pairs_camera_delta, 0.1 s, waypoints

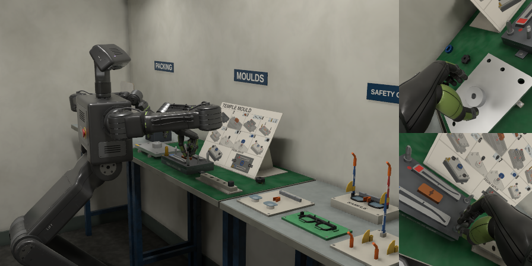R -50 90 2087, 2 98 21, 86 -12 50, 2, tips 15 36 124, 24 53 125, 6 54 125, -10 42 56, -22 42 50. L -214 15 2441, 0 98 20, -97 4 -23, 64, tips 15 -8 124, 21 -86 125, 4 -87 125, -12 -87 122, -28 -89 109. Base. Camera 600, -1 -98 -20

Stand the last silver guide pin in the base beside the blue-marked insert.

R: position x=+3 y=+4 z=+1 rotation rx=-0.7 ry=-0.1 rz=+0.5 grip=-2 thumb thumb_x=+2 thumb_y=+11 thumb_z=-3 index index_x=-2 index_y=-6 index_z=-2 middle middle_x=+0 middle_y=-5 middle_z=-2 ring ring_x=+0 ring_y=+0 ring_z=+0 little little_x=+0 little_y=+0 little_z=+0 | L: position x=+0 y=+0 z=+0 grip=-1 thumb thumb_x=+0 thumb_y=+0 thumb_z=+0 index index_x=+0 index_y=+0 index_z=+0 middle middle_x=+0 middle_y=+1 middle_z=+0 ring ring_x=+0 ring_y=+0 ring_z=+0 little little_x=+0 little_y=+0 little_z=+0 | base forward=+0 left=+0 turn_left=+0.0
